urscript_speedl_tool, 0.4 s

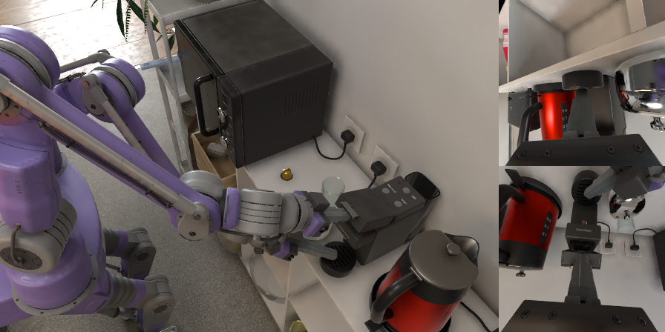R 176 686 462, 72 59 36, -45 0 89, 0. L 175 862 469, 90 42 -8, 9 0 100, 0. Camera 1613, -2 75 66, 100 2 0

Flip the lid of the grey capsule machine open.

speedl(in_tool([-0.111, -0.001, -0.019, -0.01, 0.65, 0.01]), a=5) # right
rq_move(255) # right
speedl(in_tool([0.000, 0.000, 0.000, 0.00, 0.00, 0.00]), a=5) # left
rq_move(255) # left
